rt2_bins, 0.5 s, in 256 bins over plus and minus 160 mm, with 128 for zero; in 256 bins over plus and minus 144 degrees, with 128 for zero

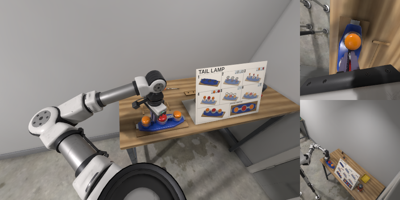R 566 -85 76, 0 0 -100, 90 44 0, 7. Base. Camera 250 -13 534, 69 -11 -71, -16 -99 0

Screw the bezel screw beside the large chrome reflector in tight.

0 128 128 127 128 128 128 204 128 128 128
